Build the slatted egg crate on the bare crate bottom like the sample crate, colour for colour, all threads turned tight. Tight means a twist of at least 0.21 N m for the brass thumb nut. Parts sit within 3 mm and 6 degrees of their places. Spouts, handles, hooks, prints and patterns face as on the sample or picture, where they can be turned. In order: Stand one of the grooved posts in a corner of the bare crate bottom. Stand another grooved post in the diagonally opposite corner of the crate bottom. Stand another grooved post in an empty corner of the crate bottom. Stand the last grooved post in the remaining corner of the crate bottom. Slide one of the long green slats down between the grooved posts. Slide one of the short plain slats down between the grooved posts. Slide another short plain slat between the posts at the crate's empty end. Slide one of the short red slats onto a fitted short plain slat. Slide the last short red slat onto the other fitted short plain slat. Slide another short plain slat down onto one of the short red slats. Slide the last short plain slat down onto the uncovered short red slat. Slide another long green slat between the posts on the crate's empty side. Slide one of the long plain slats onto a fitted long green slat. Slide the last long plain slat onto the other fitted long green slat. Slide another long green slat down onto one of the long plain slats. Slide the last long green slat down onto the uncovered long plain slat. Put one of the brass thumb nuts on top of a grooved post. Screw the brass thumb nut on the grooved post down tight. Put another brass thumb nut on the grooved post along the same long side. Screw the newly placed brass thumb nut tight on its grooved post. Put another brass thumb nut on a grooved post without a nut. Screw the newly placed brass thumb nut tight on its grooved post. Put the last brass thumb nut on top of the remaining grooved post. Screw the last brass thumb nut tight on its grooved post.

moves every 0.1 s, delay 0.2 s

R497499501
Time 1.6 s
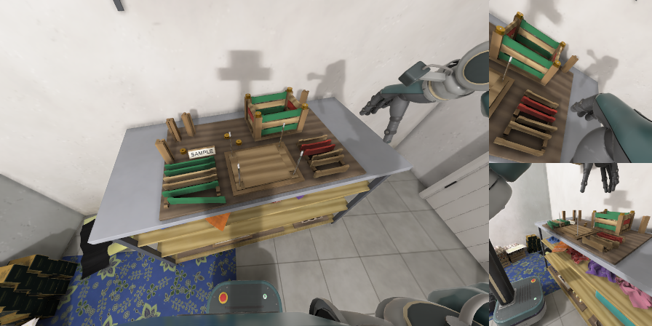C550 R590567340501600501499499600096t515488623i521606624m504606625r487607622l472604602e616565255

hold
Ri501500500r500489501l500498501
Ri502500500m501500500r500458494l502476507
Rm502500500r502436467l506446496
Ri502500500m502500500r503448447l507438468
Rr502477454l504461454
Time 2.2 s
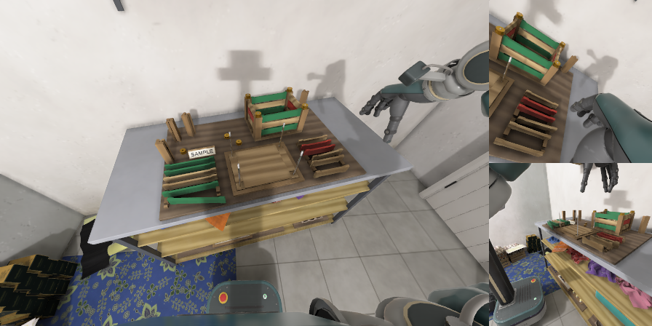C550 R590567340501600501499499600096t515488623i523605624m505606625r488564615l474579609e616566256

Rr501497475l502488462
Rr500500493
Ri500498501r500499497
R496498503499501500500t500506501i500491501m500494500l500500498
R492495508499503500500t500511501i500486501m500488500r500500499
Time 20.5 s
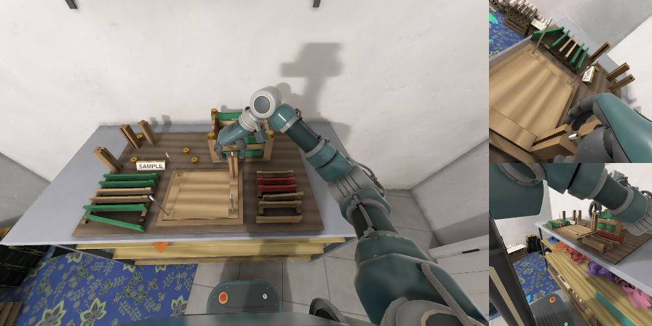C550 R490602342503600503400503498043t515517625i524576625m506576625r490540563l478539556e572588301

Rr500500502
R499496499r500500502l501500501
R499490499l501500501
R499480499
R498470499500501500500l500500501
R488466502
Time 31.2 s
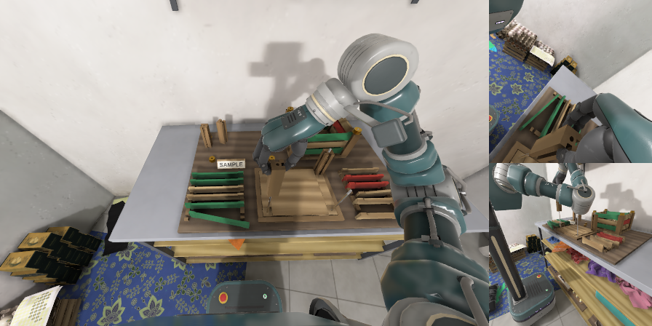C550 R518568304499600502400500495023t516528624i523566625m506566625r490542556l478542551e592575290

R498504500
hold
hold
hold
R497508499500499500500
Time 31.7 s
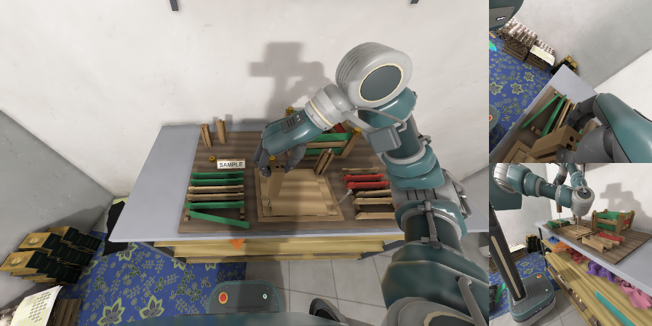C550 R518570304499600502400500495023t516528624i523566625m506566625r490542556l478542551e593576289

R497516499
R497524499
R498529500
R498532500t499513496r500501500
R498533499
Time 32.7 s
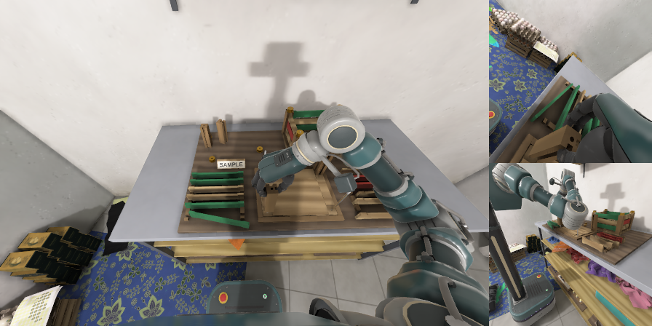C550 R517597303498600501400499494023t514527624i523566625m506566625r490543556l478542551e597590274

R498514499
Rt501514497
hold
hold
hold
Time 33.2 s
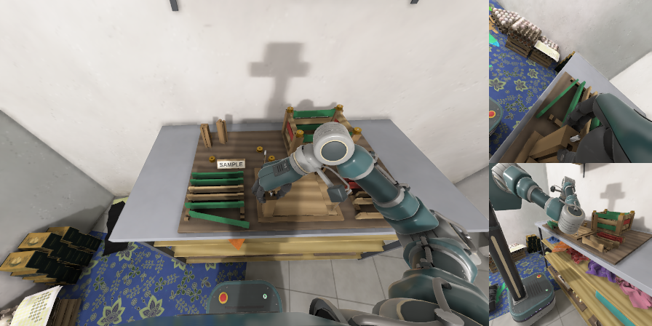C550 R517603303498600500400498494023t515527624i523566625m506565625r490543556l478542551e598592270

R497502500t501510498i500496499m500494498
Rt500503499i500499499m500498499
Rt500499500i500501500m500501500
Rt500499500i500501500m500501500
Rt500499500i500502500m500502500
R498501499t500498500i500503500m500502500
Rt500494500i500506500m500507500r500499501l500499501
Rt500492500i500508501m500508500r500500503l500500503
Rr500499504l500499504
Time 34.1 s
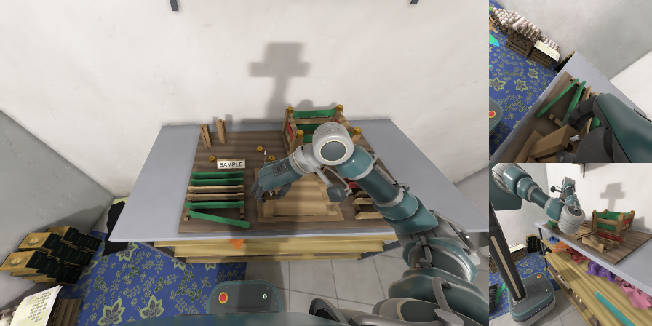C550 R517603303498600500400498494029t515524624i524569625m506568625r490543556l478542551e598593270

Rt500497500r500499503l501498506
Rr500497504
Rr500498504l500499502
Rl500500502
Rr500500502
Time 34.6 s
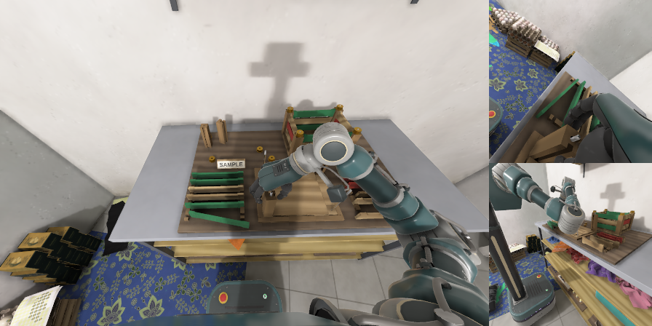C550 R517603303498600500400498494044t514517624i524576626m506576625r490540562l478540557e598593270

R498499500r500500502
R498493500r500500502
R497485501500501500500l501499501
R493476505500505500500
R488470512500510500500
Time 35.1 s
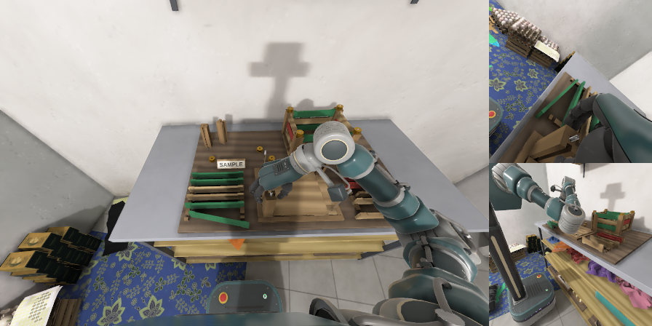C550 R517601303498600500400498494044t514517624i524576626m506576625r490540565l478540559e598591272

R479472524500515500500
R472478535500518500500
R468484541499521500500
R467488542500523499500
R466492542500524499500
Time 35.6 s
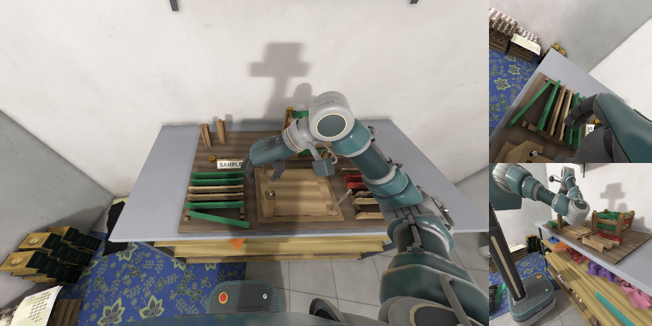C550 R508587316498600501402498519044t514517624i524576626m506576625r490540566l479539560e587586289

R466494543500525500500
R467497544500525500500
R467499544501525500500
R467501543501525500500
R463503542500525501500
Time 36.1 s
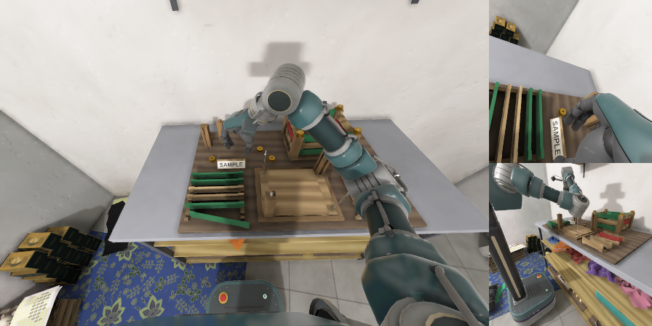C550 R491583339500600500420500560044t514517624i524576626m506576625r490540566l479539560e568580304

R496502502500501499500 B500500500
hold
hold
hold
hold
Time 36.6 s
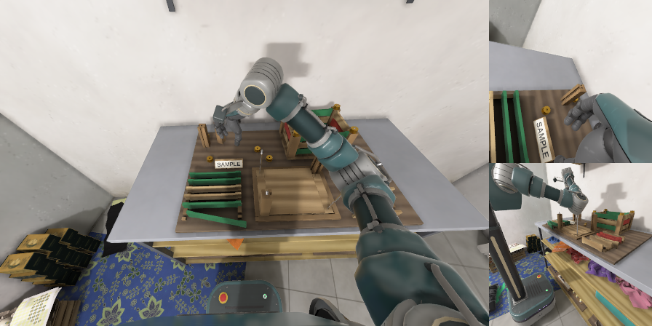C550 R488583345501600501427500568044t514517624i524576626m506576625r490540566l479539560e564579306

R498500499500500500500
Re521496492
hold
Re525494491
hold
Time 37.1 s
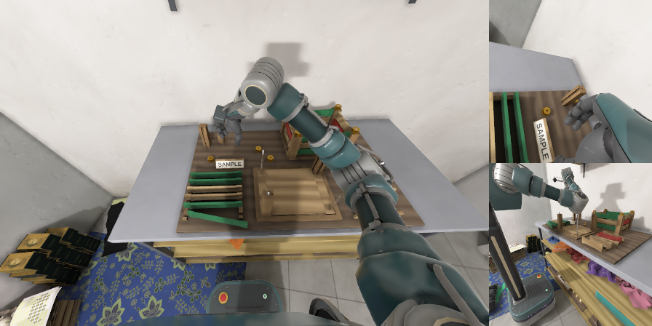C550 R488582344502600501427501568044t514517624i524576626m506576625r490540566l479539560e567578305

hold
hold
hold
R498500499
Re525488492
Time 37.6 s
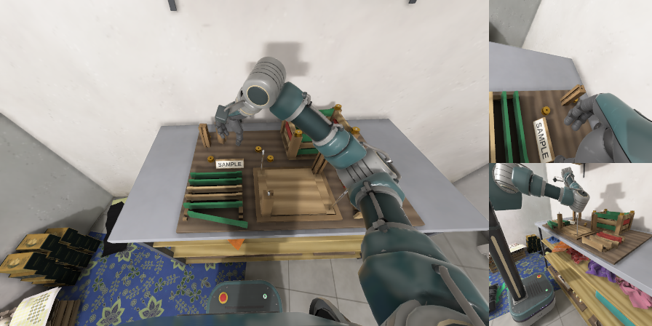C550 R489582344501600501427500568044t514517624i524576626m506576625r490540566l479539560e569576305

Re533473492
Re534467491
Re534466489
R498500499e531467488
Re528468487
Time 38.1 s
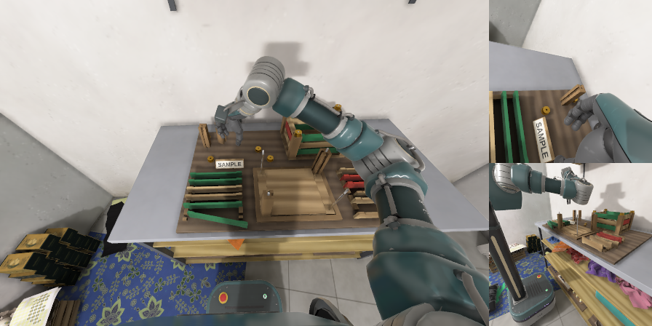C550 R489582344502600501427500568044t514517624i524576626m506576625r490540566l479539560e576562305

Re525468487
R498501499
hold
hold
R498501499
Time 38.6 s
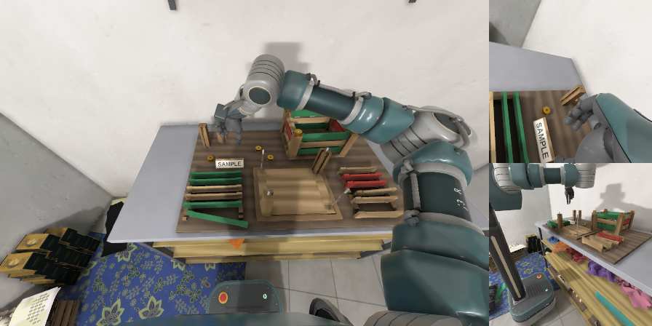C550 R489581344501600501427500568044t514517624i524576626m506576625r490540566l479539560e580549304

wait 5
R498500499
hold
Re522458482
Re521442480
R499498499500501501500e518461481
R498501499e515489487
hold
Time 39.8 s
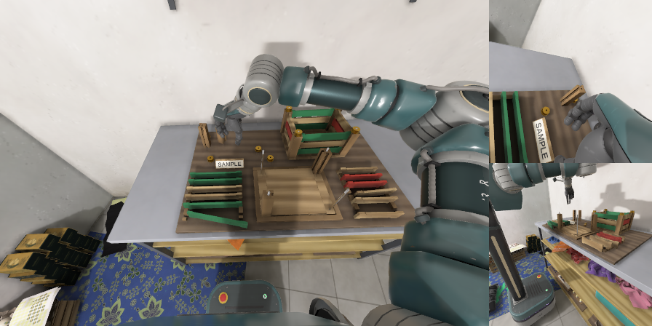C550 R489582344502600501427500568044t514517624i524576626m506576625r490540566l479539560e580531302

hold
hold
R498500499
R496498503500502500500
R492495508500505500500
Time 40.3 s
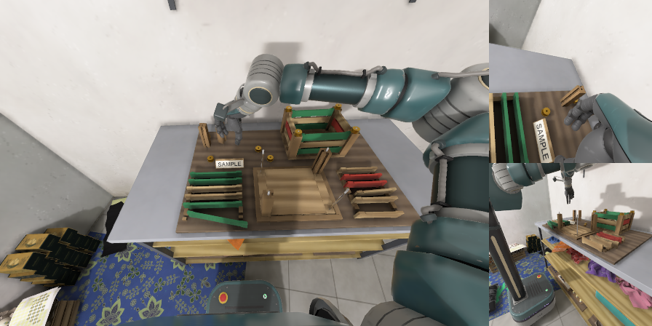C550 R489581344501600501427500568044t515517624i524576626m506576625r490540566l479539560e580530301

R486495516500508500500
R480497523500510500500
R475500530500514500500
R472503535500518500500
R470506537501520500500e470498511
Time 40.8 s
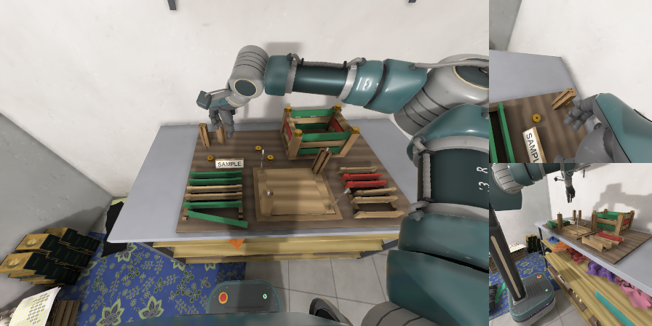C550 R481579354501600500439500579044t514517624i524576626m506576625r490540566l479539560e569528307

R470508537501521499500
R470510537501521500500
R471514537501521500500
R472517537501521500500
R473520534501520500500
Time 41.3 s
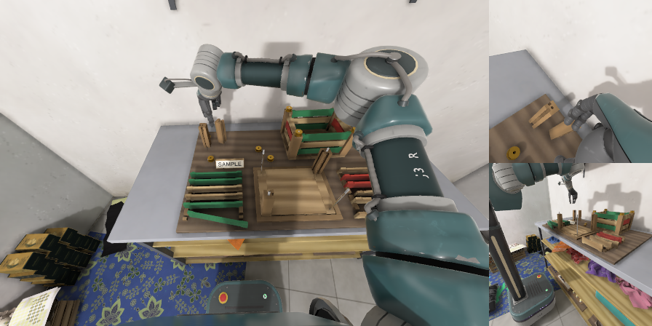C551 R466584374501600500473500596044t514517624i524576626m506576625r490540566l479539560e543530314

R477523529501517500500
R482524522501513500500e476524502
R490522514501509500500e493524502
R495519507501506500500e505522503
R498510503501504500500
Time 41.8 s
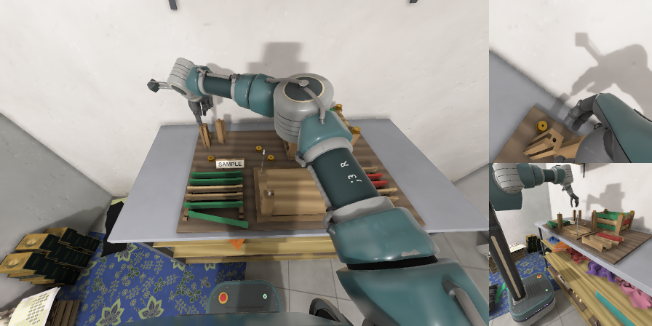C551 R456595387501600500501500600044t515517624i524576626m506576625r490540566l479539560e520541314

R498504501
hold
hold
R497507500
R497512499
R498515499
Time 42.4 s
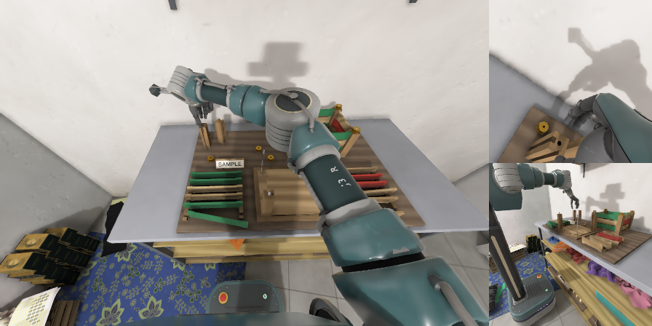C551 R455597388501600501504499600044t514517624i524576626m506576625r490540566l479539560e518545314

R499515500
R499514500
R498511500
R498506500
Re516507503
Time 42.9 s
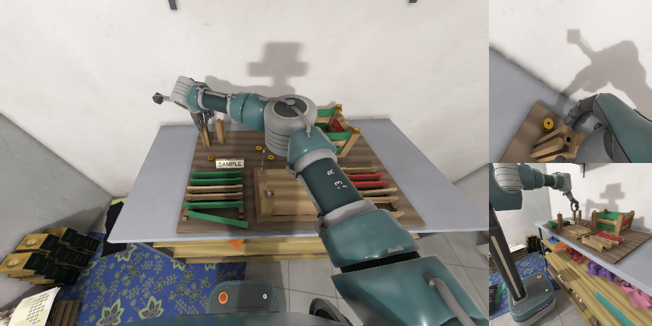C551 R455605388501600501504499600044t514517624i524576626m506576625r490540566l479539560e518549314

hold
hold
Rt500503500i500496500m500497500
Rt500505500i500494500m500495500
Rt500505500m500495500
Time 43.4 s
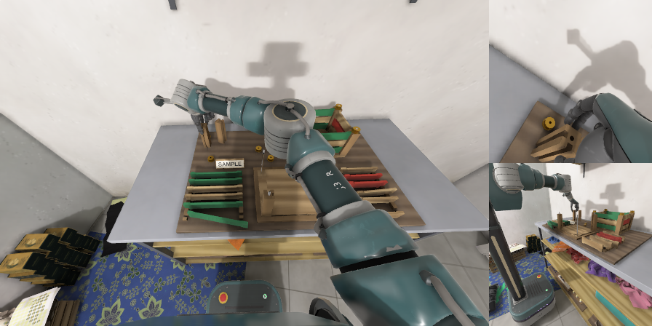C551 R455606388501600501504499600044t515517624i524576626m506576625r490540566l479539560e518550314

Rt500505500i500494500m500495500
Rt500504500i500494500m500495500
Rt500504500i500494500m500495500
Rt500505500i500494500m500495500
Rt501500500i500499500m500495500
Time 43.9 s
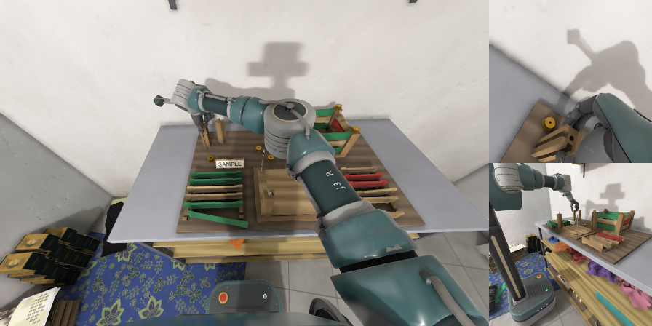C551 R455606388501600501504499600028t515524625i524567626m506568625r490540566l479539560e518550314

Rt501502499i500497499m500499499
Rt501508498i499495498m500498498r500500499l500500499
R498500501t501515497i499493498m500496498r500500497l500500497
R498497501t501517496i499492498m500494498l501500497
R498492500r500500497
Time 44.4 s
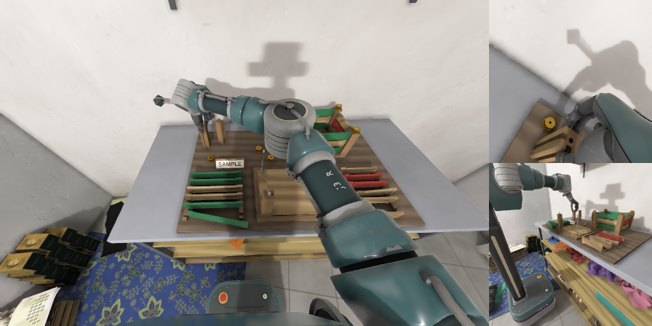C551 R455606388501600501504499600025t515525624i524564625m506565625r490540565l479539559e518550314

R499486500r500500497l501501497
R499474500
R498463500r500500497
R498453500r500500497l500500498
R500449499499499500500
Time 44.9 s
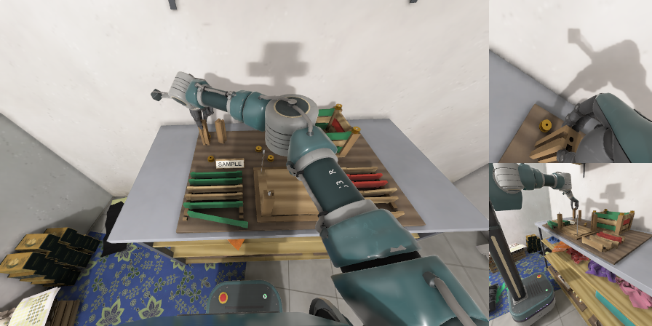C551 R455597388501600501504499600023t515526624i524565626m507565625r490540561l479540555e518545314

R509454493499492500500t501514497r500501498l500500498
R519463485500485500500
R530474479500478500500
R535484474500473500500r499501499l500501499e582497500
R535490473500471500500e580502494
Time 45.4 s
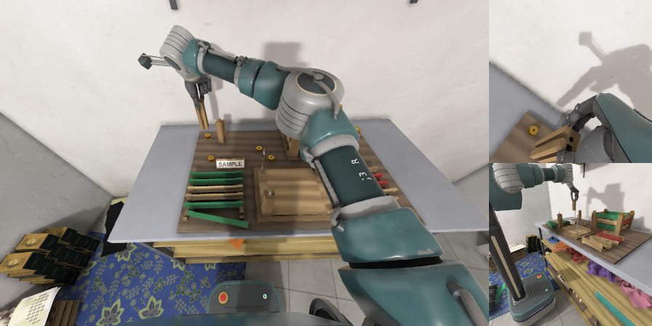C551 R461573384501600501489499599023t515526624i524564626m507565625r491541558l479540552e534535315

R533492473500471500500
R532494474499471499500t502514496r500501499l500501499
R532495475499471499500
R532495476499471500500
R532496475499471500500
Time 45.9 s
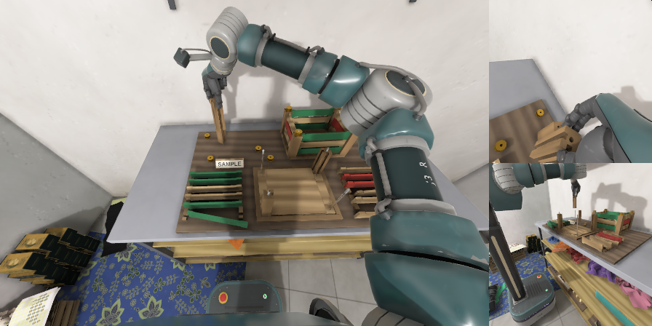C551 R480568370501600501441500580023t515526624i524564626m507565625r490542557l478541551e563537311

R532497475499471500500
R532497475499471500500e541513480
R533497474499471500500e538512479
R534498473499471500500e535514479
R534500473499473500500e533515479
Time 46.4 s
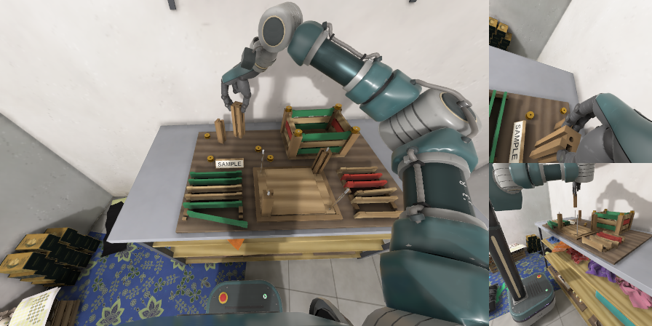C551 R498565357501600501408501539023t515526624i524564626m507565625r490542556l478541551e580542304

R531502475499477500500e530511479
R524506481499482500500
R516507487499488500500
R506505494499494499500
R500503497499498499500
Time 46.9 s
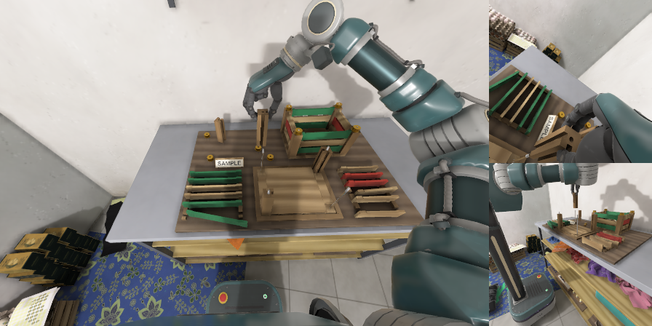C550 R514564346500600501400500498023t515526624i524564626m507565625r490542556l478541551e589545298

R498501499
hold
hold
R498503499500501500500
R497504499500502501500
